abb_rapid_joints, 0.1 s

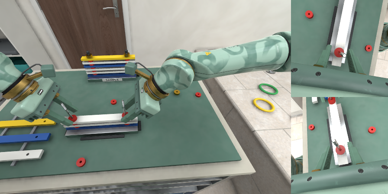R joints 113 31 -106 118 -90 40 -19, 418 41 100, 1 67 -74, 100 0 1, 41. L joints 76 67 -58 123 -106 96 -66, 419 215 99, 1 -47 -88, -100 0 -1, 41. Torso joints 268. Base. Head -4 46. Camera 176 -5 423, 69 -5 -73, -7 -100 0
T_ROB_R: MoveAbsJ [112.7,30.6,-106.0,117.9,-90.5,40.1,-18.6], vmax, fine, tool0;
T_ROB_R: g_MoveTo 40.6;
T_ROB_L: MoveAbsJ [75.8,66.9,-57.7,122.9,-105.9,96.0,-65.8], vmax, fine, tool0;
T_ROB_L: g_MoveTo 40.6;
Set_torso [268.4];
Set_base [0.0,0.0,0.0];
Set_head [-3.8,46.5];

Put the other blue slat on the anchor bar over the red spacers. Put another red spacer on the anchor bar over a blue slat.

T_ROB_R: MoveAbsJ [114.4,35.2,-104.9,119.7,-87.3,43.3,-23.0], vmax, fine, tool0;
T_ROB_L: MoveAbsJ [78.9,69.1,-57.0,121.1,-104.3,100.7,-70.7], vmax, fine, tool0;
Set_base [-0.1,0.1,0.0];
